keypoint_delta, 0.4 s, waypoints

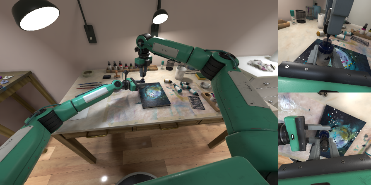R 29 332 574, 0 100 0, 77 0 64, 22. L 34 405 576, 88 18 44, 45 0 -89, 32. Base. Camera 496, 0 66 75, 100 0 0

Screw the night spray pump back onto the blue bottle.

R499519502517500514483500485 L500500500486499528514499471 B500500500
